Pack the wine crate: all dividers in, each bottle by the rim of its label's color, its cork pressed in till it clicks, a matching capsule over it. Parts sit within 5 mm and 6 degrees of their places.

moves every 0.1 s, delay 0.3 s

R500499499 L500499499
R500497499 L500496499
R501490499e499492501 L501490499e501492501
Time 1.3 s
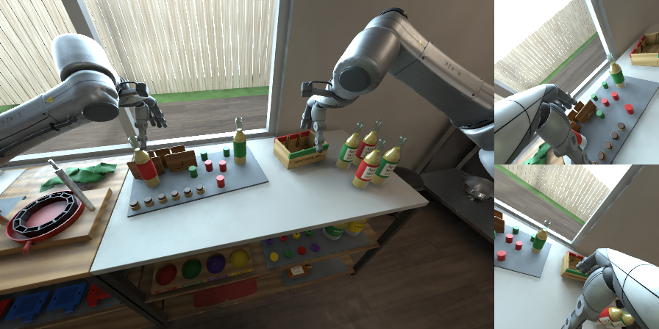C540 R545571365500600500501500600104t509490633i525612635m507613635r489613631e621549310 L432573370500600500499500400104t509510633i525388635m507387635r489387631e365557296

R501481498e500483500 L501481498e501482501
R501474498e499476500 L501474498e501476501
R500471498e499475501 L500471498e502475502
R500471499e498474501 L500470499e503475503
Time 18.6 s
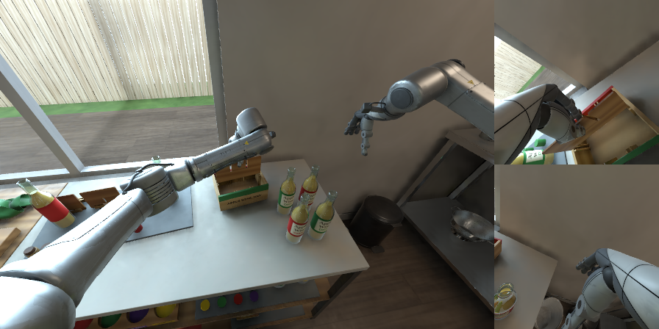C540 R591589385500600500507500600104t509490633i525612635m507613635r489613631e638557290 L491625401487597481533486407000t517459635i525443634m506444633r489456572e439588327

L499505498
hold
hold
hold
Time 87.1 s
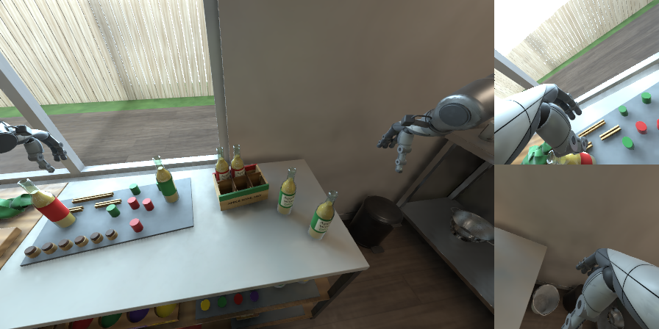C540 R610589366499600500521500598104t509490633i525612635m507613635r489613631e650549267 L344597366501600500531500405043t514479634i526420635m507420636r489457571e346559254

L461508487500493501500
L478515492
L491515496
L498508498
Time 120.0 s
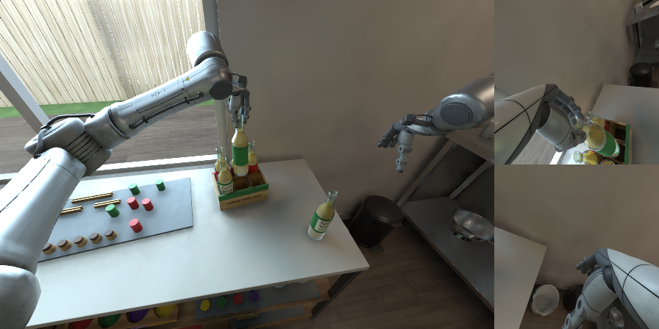C540 R609589366499600500522501598104t509490633i525612635m507613635r489613631e650549266 L494574392500600500455500411019t516468634i526434635m507433635r489454560e409557329

L498517499t500468487
L498519500t500468487
L499519500t499468487
L499521499t499468487
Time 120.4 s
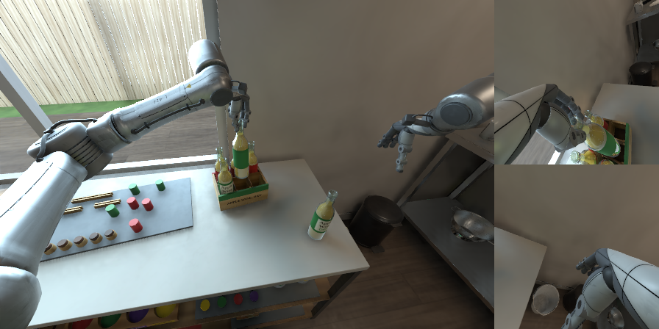C540 R609589366499600500522500598104t509490633i525612635m507613635r489613631e650549266 L494578392500600500455500411019t516468634i526434635m507433635r489454560e408560329

L499522498t499468487
L499525498t499468487
L499526498t499468487
L499528498t499468487
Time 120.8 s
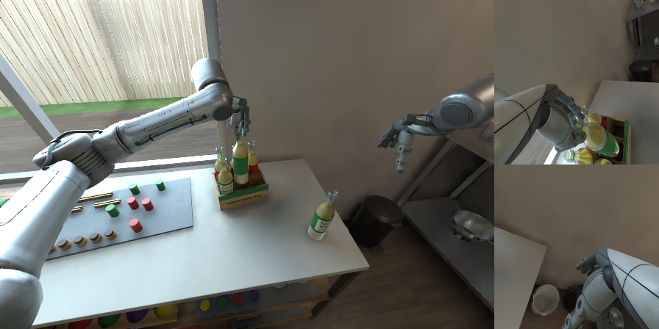C540 R609589366499600500521500598104t509490633i525612635m507613635r489613631e650549266 L493588392500600500455500411019t516468634i526434635m507433635r489454560e408566328

L499528498t499468487
L498526499t499468487
L499523499t499468487
L499517498t499468487
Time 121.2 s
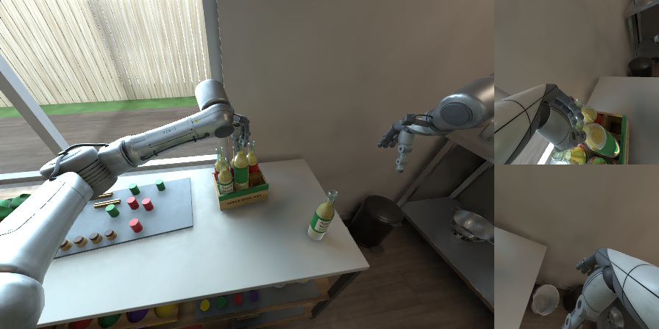C540 R609589366499600500522500598104t509490633i525612635m507613635r489613631e650549266 L493600392500600500455500411019t516468634i526434635m507433635r489454560e407573326

L499512498t499468487
L499506498t499468487e502502500
L499503498t499468487e501500500
L499500499t499468487e502499501
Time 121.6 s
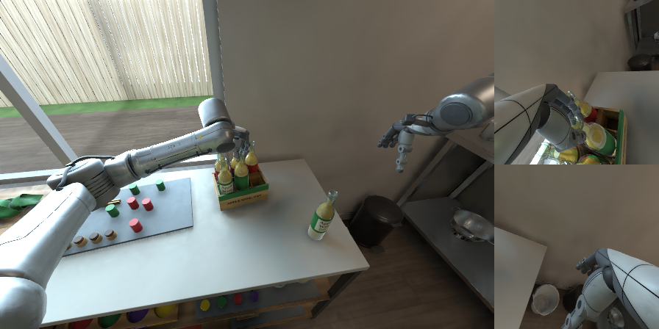C540 R609589366499600500522500598104t509490633i525612635m507613635r489613631e650549266 L493611392500600500455500411019t516468634i526434635m507433635r489454560e407580324

Lt499469487
Lt499468487
Lt499468487
Lt499468487
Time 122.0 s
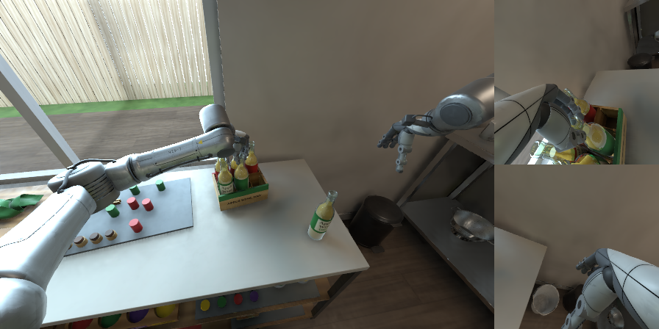C540 R609589366499600500522500598104t509490633i525612635m507613635r489613631e650549266 L493614392500600500455500411019t516468634i526434635m507433635r489454560e407581323

L499500498t499483495i498509497m500508497
L499499498t500501500i500501500m500501500
Li500499500m500499500
hold
Lt500499500i500499500m500499500
Lt500500499i500499500m500499500
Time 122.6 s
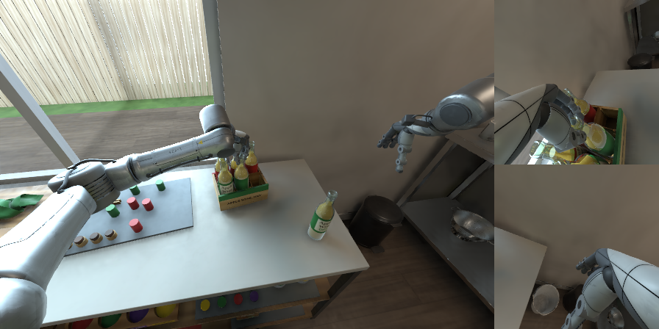C540 R609589366499600500522500598104t509490633i525612635m507613635r489613631e650549267 L494614392500600500455500411021t515469634i526433635m507433636r489454560e407581324

Lt500503500i500495500m500495500r500500501
Lt499506500i499491500m500492500r500502505
Lt499506500i499493500m500494500r500501506
Lt500502500r500501506
Lt500499500r500501506
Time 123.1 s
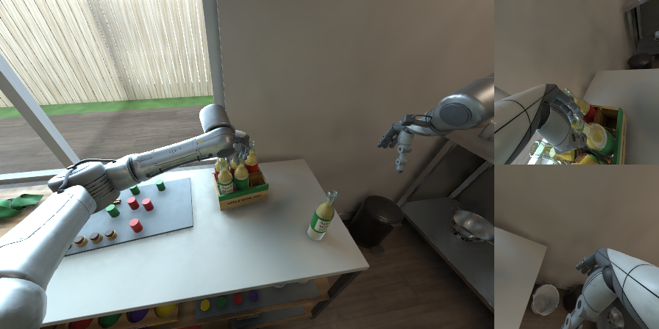C540 R609589366499600500521500598104t509490633i525612635m507613635r489613631e650549267 L493614393500600500455500411026t515472634i527430636m507430636r489454560e407581324

Rr500491501 Lr500501505
Rr499460495
Ri501500500r500434467
Rr500445446 Lr500500501
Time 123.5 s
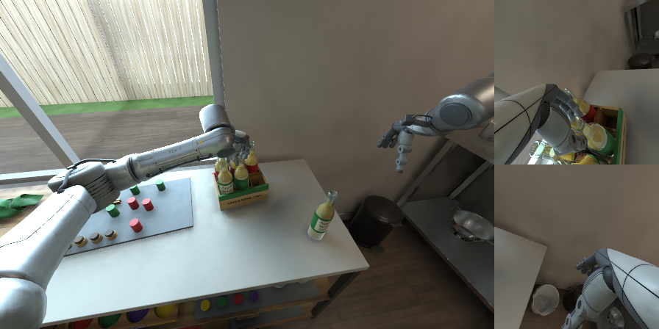C540 R609589366499600500522500598104t509490633i525612635m507613635r489613631e650549267 L493614393500600500455500411036t514476634i526423636m507424636r489456569e407581324

Rr502473452
Rr501496473
hold
Rr500500495
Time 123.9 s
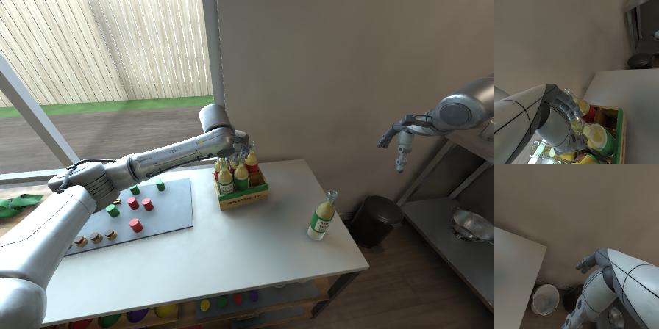C540 R609589366499600500522500598104t509490633i526612635m507613635r488544589e650549267 L493614393500600500455500411036t514475634i526423636m507424636r489456571e407581324

R494500497500499500500t501505501i500496501m500497500r500500498 L499493499
R487501493500498500500t501509501i500493501m500493500 L499484499
R475504488500495500500t502511500i500490500m500490500 L498473498500499500500
R464506484500493500500t502510500i500490500m500489500 L496466498500498500500
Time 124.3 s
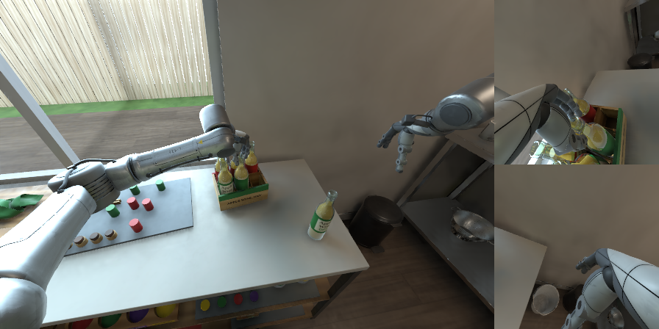C540 R609589366499600500521500598104t509490633i526612635m507613635r489543572e650549267 L493614393500600500455500411036t514475634i526423636m507424636r489456571e407581324

R456508481500492500500t502509500i500491499m500489500 L485467494500495500500
R452509479500491500500t502509500i500491500m500489500 L467475487500491500500
R449509478500490500500t502510500i500490500m500489500 L452483482500489500500
R448509478500490500500t502511500i500489500m500489500 L445490479500489500500e459494480
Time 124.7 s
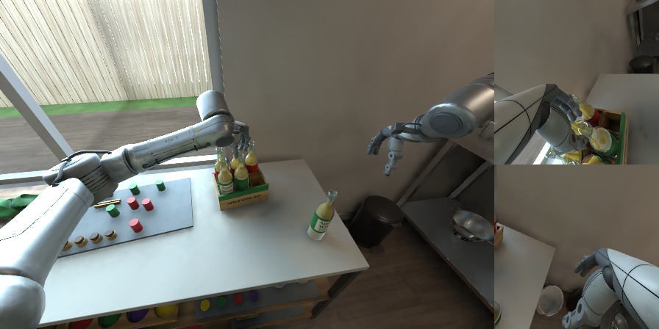C540 R598592361500600500514500599080t511503634i526599636m506601635r489543572e649550268 L493603392500600500457500410036t514475634i526423636m507424636r489456571e407576325

R452511479500490500500t502510500i500489500m500489500 L444494478499489501500e459495477
R457515480500491500500t500502500i500499500m500498500 L443495478499489501500e458496473
R468518485499493500500t501513498i499494499m500493498r500501497 L444496478499489500500
R482519492t500499500i500497500m500498500r500500499 L444495478499489500500
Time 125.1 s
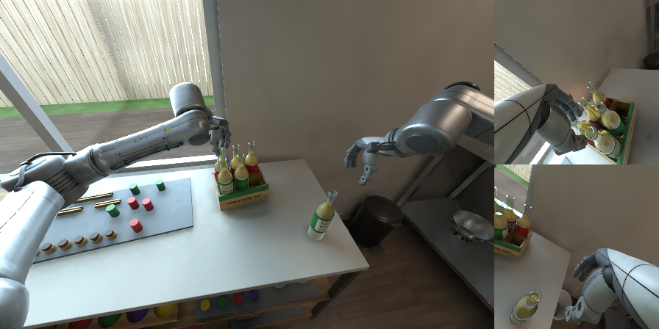C540 R578596353500600500501500600054t513516634i526586636m506587635r489543572e648554273 L474597385501600501471501404036t514475634i526423636m507424636r489456571e394573320

R492515496500499501500t500502500m500497500 L443495477499489501500
Rt500506500i500496500m500497500 L443495477499489501500
Rt500500501i500499500m501500500r500500501 L443495477499489501500
Rt500499500 L443495478499489500500
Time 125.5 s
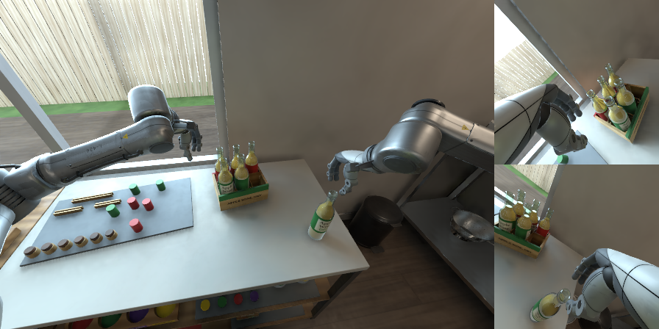C540 R568603348500600500493500600040t514524633i525581635m506580634r489544570e645560279 L454595378501600501484501401036t514475634i526423636m507424636r489456571e377572307

Ri500502500 L443496478499489500500
L443496478499489501500e471477455
Rt500499500 L444495478500489501500
L444494478500489500500
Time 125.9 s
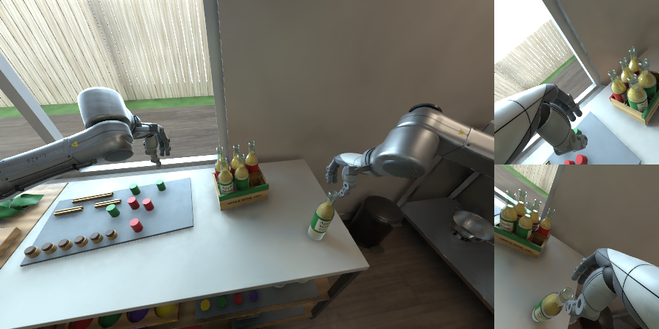C540 R567605348499600500493500600041t514522634i525579635m507580635r489543571e645561279 L429593368501600501502501400036t514475634i526423636m507424636r489456571e362567291

L445495477499489500500
L445495478499489501500
L446495479500489501500
L447495479500489500500
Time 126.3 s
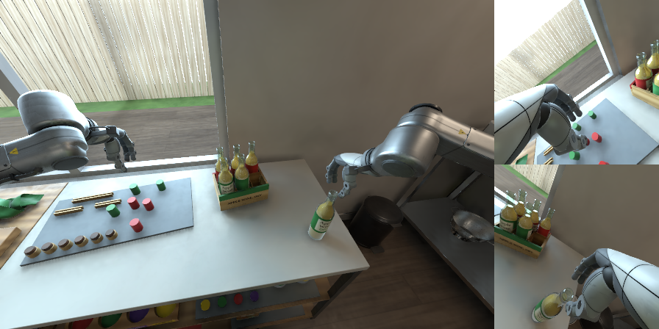C540 R567604348499600500493500600043t514521634i525580635m507580635r489543571e645561279 L406591359501600500517500402036t514475634i526423636m507424636r489456571e351556271

L455495481500491500500
L467495485500494501500
L480496491500496501500
hold
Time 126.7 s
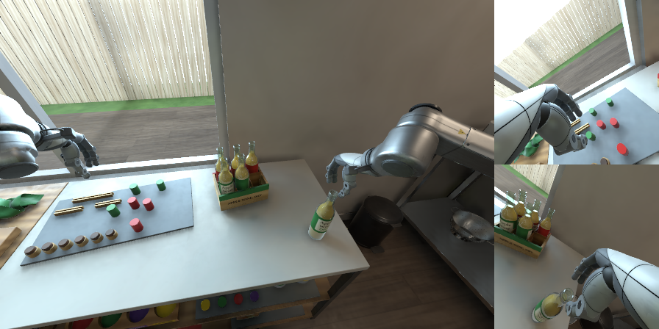C540 R567604348500600500493500600043t514521634i525580635m507580635r489543571e645561279 L384590351501600500532500405036t514475634i526423636m507424636r489456571e347538250

hold
hold
hold
hold
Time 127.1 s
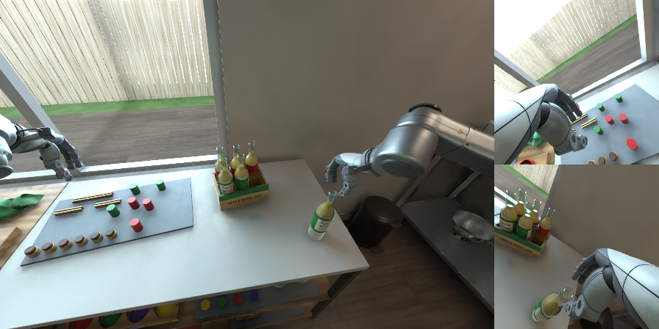C540 R567605348500600500493500600043t514521634i525580635m507580635r489543571e645561280 L376589349500600500536500407036t514475634i526423636m507424636r489456571e350523243

hold
L501500497
hold
hold
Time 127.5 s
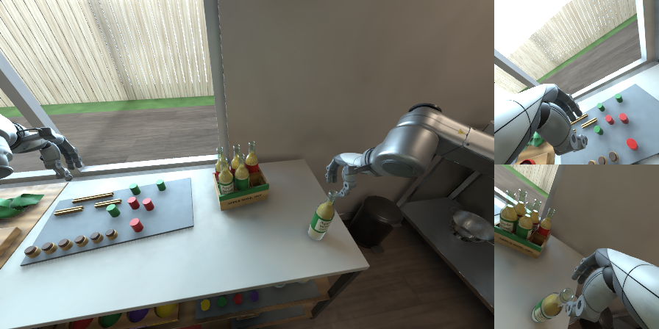C540 R567604348500600500493500600043t514521634i525580635m507580635r489543571e645561279 L377589349500600500536500407036t514475634i526423636m507424636r489456571e350523243

hold
R500507499t500503500i500497500m499497500
R501515499t501505500i500495500m499496500
R501520499m500496500 L501499499
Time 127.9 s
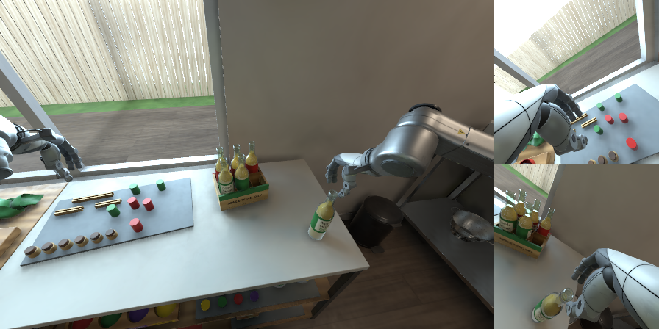C540 R567604348500600500493500600043t514521634i525580635m507580635r489543571e645561279 L377589348500600500536500407036t514475634i526423636m507424636r489456571e350522243

R501520499t501504500i500495500m500496500
R500519499t500503500i500495500m500496500
R500517499t500503500i500495500m500496500
R500510498t500503500i500495500m500496500
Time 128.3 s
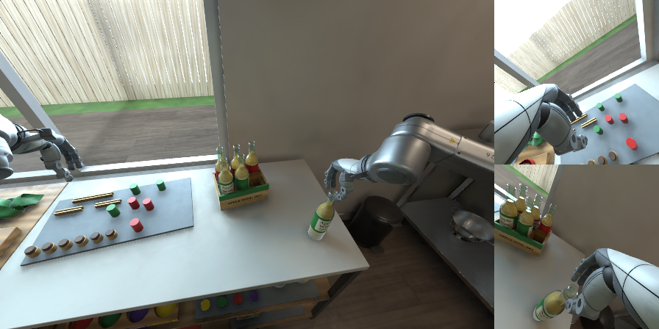C540 R567611348500600500493500600034t514526634i525576635m507576635r489543571e645564279 L377589348500600500536500407036t514475634i526423636m507424636r489456571e350523243

Rt501503500i500495500m500496500
Rt501504500i500495500m500496500
Rt500499500i500500499m500496500
Rt500501500i500498499m501500500 L500499498
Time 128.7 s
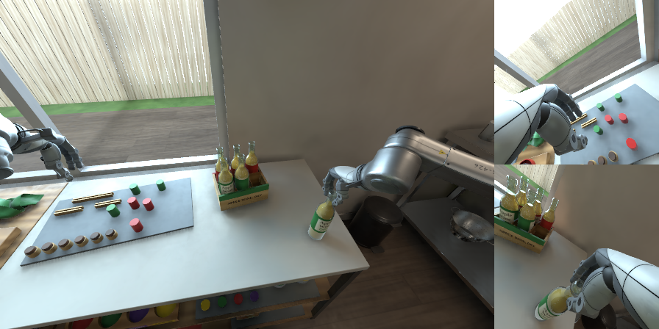C540 R567617348500600500493500600026t515529634i525570635m507572635r489543571e645567278 L377589348500600500536500407036t514475634i526423636m507424636r489456571e350523243

Rt501514497i499492498m500495498r500500498
Rt503526492i498487497m499490496r500500497
Rt502524492i498487496r500500497
Rt502524492i498486495m499489495r500500497
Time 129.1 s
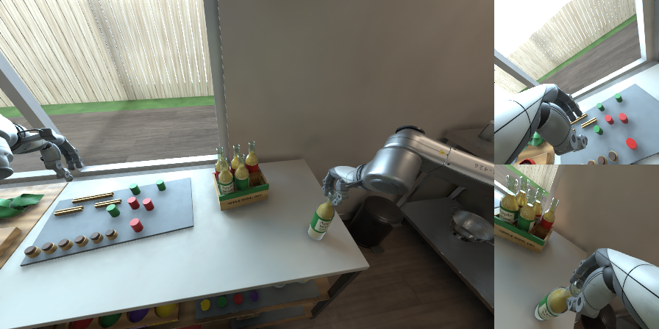C540 R567617348500600500493500600024t515528634i526569635m507569635r489543571e645567278 L377589348500600500536500407036t514475634i526423636m507424636r489456571e350523243

Rt502523492r500500497
Rt502524492i497485496r500500497
R501496499500499500500t502526490i497485495m500488495r500501497
R500492499t503529489i497483494m500487495r500501497
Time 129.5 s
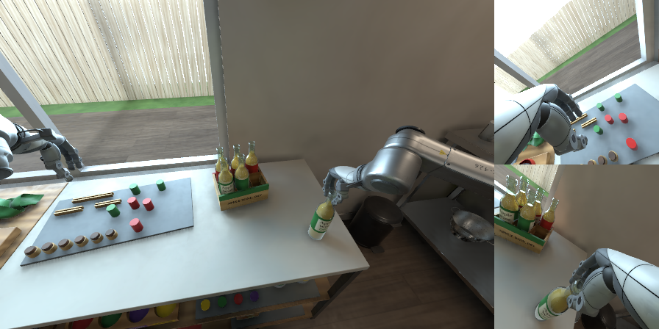C540 R567617348500600500493500600020t515532634i526568635m506568635r489543567e645567278 L377589348500600500536500407036t514475634i526423636m507424636r489456571e350523243

R499484501t503531488i497482493m500486494r500501497e497499505
R496476503t503532487i497481493r500501497e496496509
R491467506500499500500t503532487m500485493
R486463510500498500500t503532487r500501498
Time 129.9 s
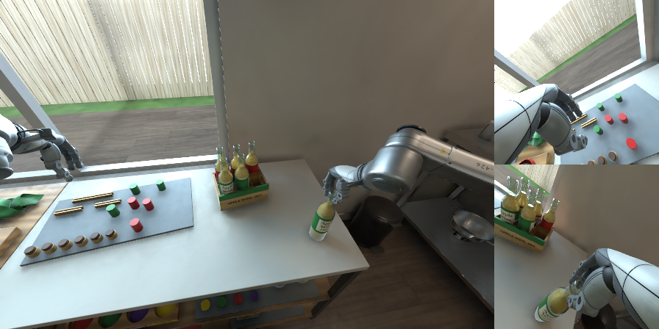C540 R567615348500600500492500600019t516532634i526567636m506568635r489544563e645566278 L377589348500600500536500407036t514475634i526423636m507424636r489456571e350523243

R480461517500498500500t503532487r500502499
R474464522500497500500t503532487
R469467526t503532487
R465470529501498500500t503532487
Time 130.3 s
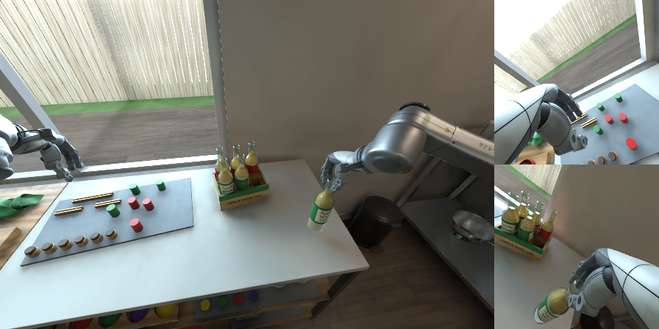C540 R563603352500600500490500600019t516532634i527567636m507568635r489546560e643564283 L377589348500600500536500407036t514475634i526423636m507424636r489456571e350523243

R463472530501497500500t503532487
R463474531t503532487
R463475531501498500500t503532487
R463475531501498500500t503532487
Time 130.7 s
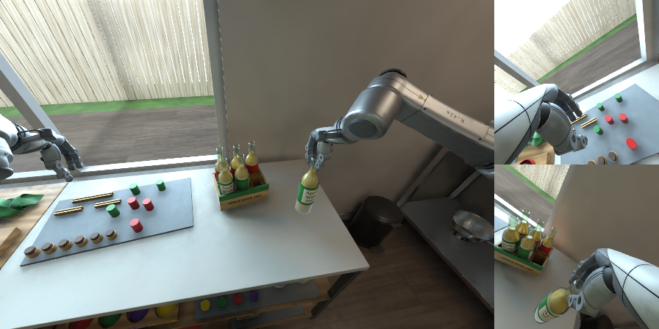C540 R550591363500600500487500599019t516532634i527567636m507568635r489547560e632562299 L377589348500600500536500407036t514475634i526423636m507424636r489456571e350523242

R463475531501497500500t503532487e459492531
R463475532t503532487
R464476532501498500500t504532487
R465478530501498500500t504532487
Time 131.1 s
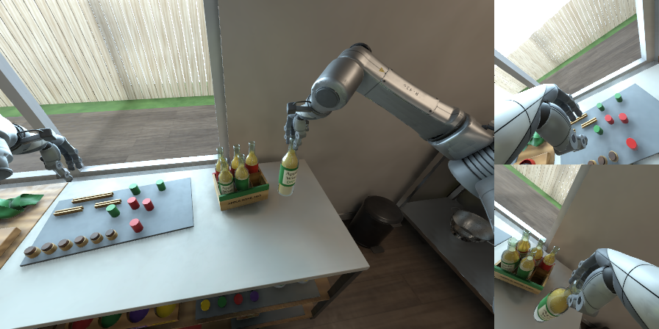C540 R534582376500600499484501599019t516532634i527567636m507568635r489547560e616558314 L377589348500600500537500407036t514475634i526423636m507424636r489456571e350522242

R469484526501498501500t504532487
R474489522502498501500t504532487
R482495517t504532487
R488498512t504532487
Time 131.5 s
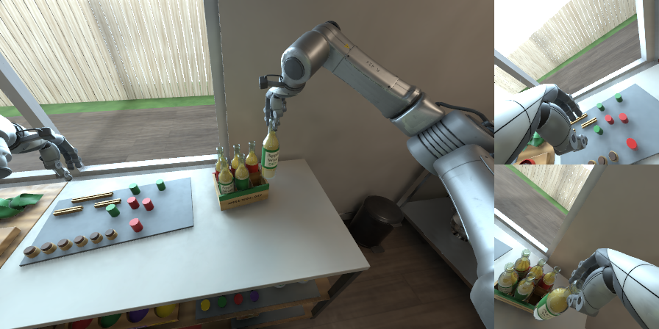C540 R521574388501600498481502598019t516532634i527567636m507568635r489547560e599552325 L377589348500600500537500407036t514475634i526423636m507424636r489456571e351522242

R494501506t504532487
R498502502t504532487
Rt504532487
Rt504532487
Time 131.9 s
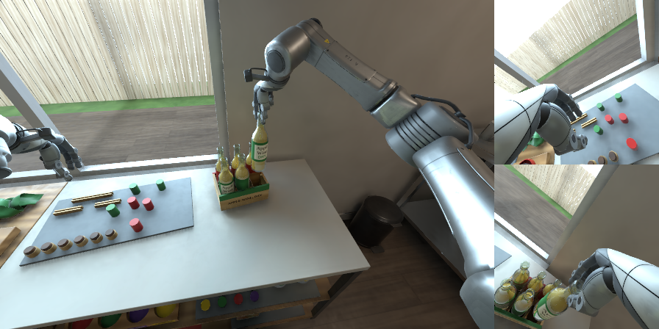C540 R512573396500600499479501598019t516532634i527567636m507568635r489547560e589549329 L377589348500600500536500407036t514475634i526423636m507424636r489456571e351522242

R501497498t504532487
Rt504532487
Rt504532487
R502499499t504532487
R502503499t504532487
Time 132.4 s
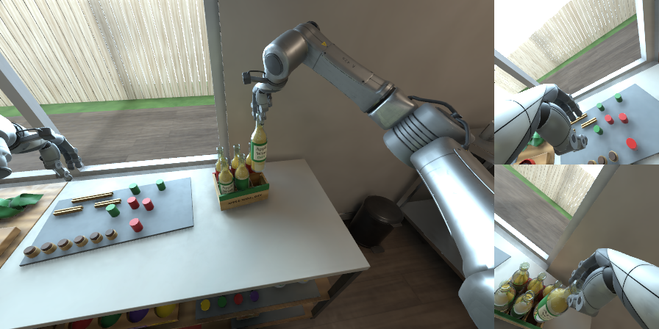C540 R511574397500600500479500598019t516532634i527567636m507568635r489547560e588550329 L377589348500600500536500407036t514475634i526423636m507424636r489456571e351522242

R502507499t504532487
R501511499t504533487
R501515499t504533487e498515500
R501518499t504532487e498515500
